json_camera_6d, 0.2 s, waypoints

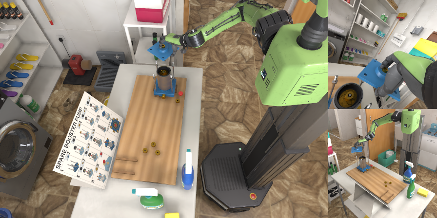R 16 -329 1254, -29 38 88, -72 -69 6, 69, tips 11 5 124, 24 83 126, 7 94 125, -10 43 56. Base. Camera 1169, -7 -54 -84
{"arm": {"position": [0.016, -0.329, 1.254], "rotation": [-0.630, 0.616, -0.472, -0.720, -0.691, 0.060], "gripper": 0.069, "thumb": [0.011, 0.005, 0.124], "index": [0.024, 0.083, 0.126], "middle": [0.007, 0.094, 0.125], "ring": [-0.010, 0.043, 0.056]}, "base": [0.000, 0.000, 0.000]}

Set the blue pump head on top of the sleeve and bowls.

{"arm": {"position": [0.010, -0.312, 1.245], "rotation": [-0.502, 0.686, -0.527, -0.808, -0.589, 0.002], "gripper": 0.054, "thumb": [0.014, 0.034, 0.121], "index": [0.021, 0.075, 0.126], "middle": [0.008, 0.076, 0.123], "ring": [-0.010, 0.042, 0.056]}, "base": [0.000, 0.000, 0.000]}
